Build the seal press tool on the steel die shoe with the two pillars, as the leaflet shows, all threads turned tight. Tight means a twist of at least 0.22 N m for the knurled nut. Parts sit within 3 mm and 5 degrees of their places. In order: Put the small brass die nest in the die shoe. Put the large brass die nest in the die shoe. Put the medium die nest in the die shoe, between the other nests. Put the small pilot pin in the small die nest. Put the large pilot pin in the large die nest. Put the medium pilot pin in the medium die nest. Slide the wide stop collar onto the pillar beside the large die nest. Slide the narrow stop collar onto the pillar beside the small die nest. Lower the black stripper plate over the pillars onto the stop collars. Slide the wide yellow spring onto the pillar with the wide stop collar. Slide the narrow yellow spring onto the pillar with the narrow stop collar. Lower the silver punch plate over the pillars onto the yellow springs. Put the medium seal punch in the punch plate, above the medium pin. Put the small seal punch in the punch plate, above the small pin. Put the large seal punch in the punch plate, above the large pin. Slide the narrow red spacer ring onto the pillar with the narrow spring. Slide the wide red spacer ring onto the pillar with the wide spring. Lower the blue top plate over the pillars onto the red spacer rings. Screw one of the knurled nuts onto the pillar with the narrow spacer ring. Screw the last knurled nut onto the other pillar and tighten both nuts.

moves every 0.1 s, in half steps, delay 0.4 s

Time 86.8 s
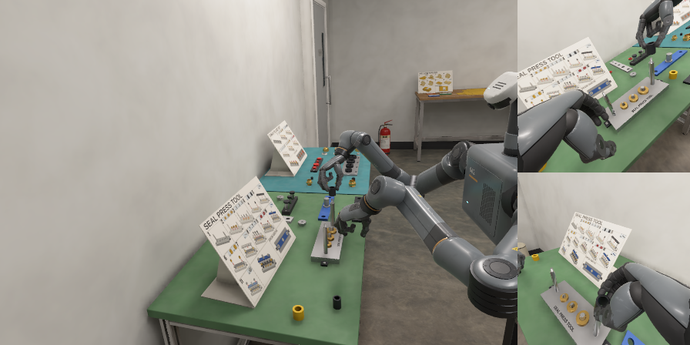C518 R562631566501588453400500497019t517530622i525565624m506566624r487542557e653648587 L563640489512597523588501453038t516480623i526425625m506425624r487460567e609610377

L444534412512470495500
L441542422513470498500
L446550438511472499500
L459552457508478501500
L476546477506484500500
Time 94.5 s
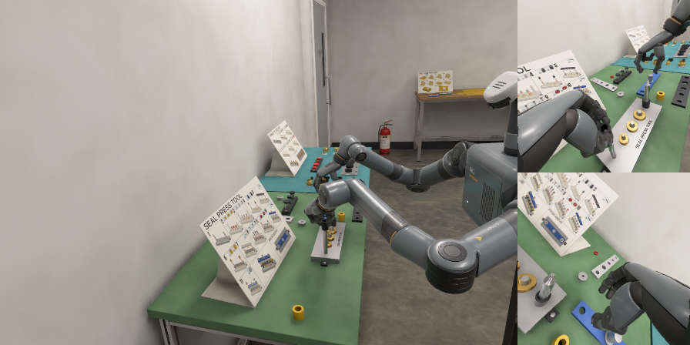C518 R561644590500600499401501516037t516520624i526574625m506573625r487540566e661643595 L544641515529591530566503425015t517467623i525436624m506436624r486457557e592615405

L501554498
L501548498
L500540500
L500528500
L501522498
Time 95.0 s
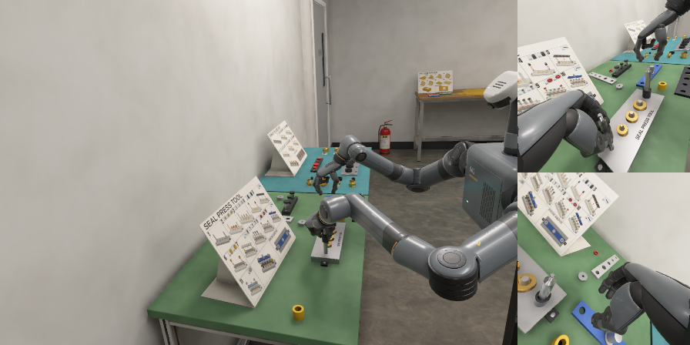C518 R561644590500600499401501516037t516520624i526574625m506573625r487540566e661643595 L544655515528591529566503425015t517467623i525436624m506436624r486457557e593620405

L501512498
hold
L500500500
hold
hold
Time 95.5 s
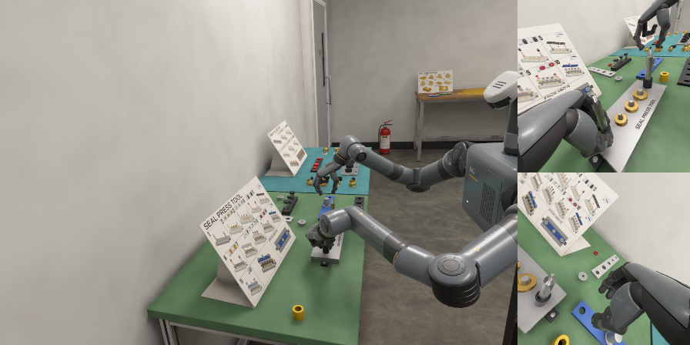C518 R561644590500600499401501516037t516520624i526574625m506573625r487540566e661643595 L544664515528591529566503425015t517467623i525436624m506436624r486457557e594624406

Rt500496501i500505501m500496498
Rt500486502i501515502m500483487
Rt500476500i502525500m500473470
Rt501474498i502523498m500477462
Rt501481497i502516497m500489469
hold
Rm500498493
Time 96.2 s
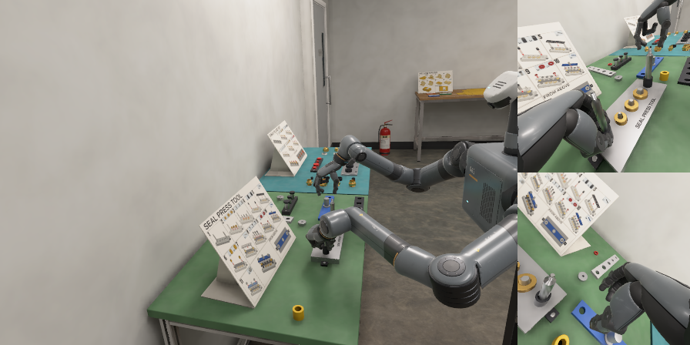C518 R561644590500600499401501516049t516506625i527590627m506555609r487540566e661643595 L544664515528591529566504425015t517467623i525436624m506436624r486457557e594624406

Rm500500495
Rt500499500
hold
hold
R515490507500504500500t500502501i500497501 Lt503482494i499511497m500509497
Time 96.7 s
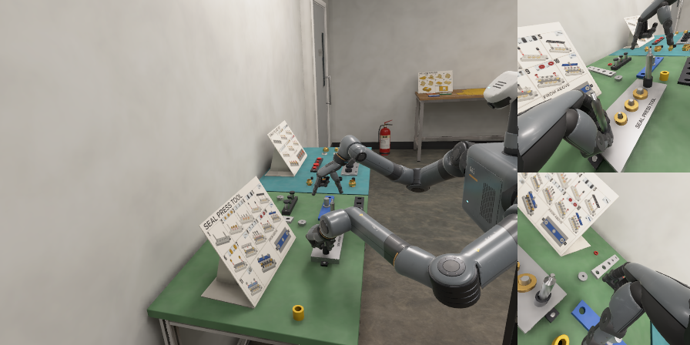C518 R561644590500600499401501516069t517488622i529605624m506543577r487540566e661643595 L544664515528591529566504425015t517467623i525436624m506436624r486457557e594624406

R533482515502506501500t500508502i499492501 Lt501494498i500504499m500503499
R553488524502508501500t500512502i499488501 Lt500501500i500499500m500499500
R569498533500512500500t500510501i499490500 Lt500501500i500499500
R580510539498514499500t500510497i500494498 Lt500501500i500498500m500498500
R588522541501514498500t500509492i500494492 L500498500t500502500i500498500m500498500
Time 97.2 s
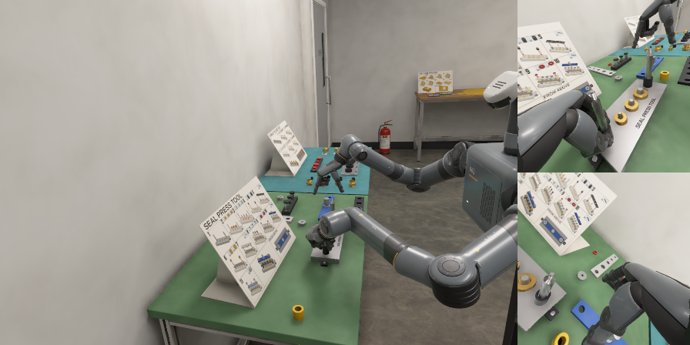C518 R564642592500600500402500518065t517490623i528600625m506544575r487540566e663643595 L544664515528591529566504425016t517468623i525435624m506436624r486457557e594624406

R589534542501514498500t500511487i499490486 L500482500t500507500i501495500m500494500r500501502
R586544539501516498500t500508495i500495498 L500462500t500507500m500494500r500501505
R577556536501516498500t500511498i499491499m500500498r500500498 L500444500m500497500r500502506
R565566532501514498500t500501496i500498495m500501500r500500501 L501430498r500501506
R548572522500512500500t500504498i500494496m500500499r500500499 L500412500r500501505e489458496
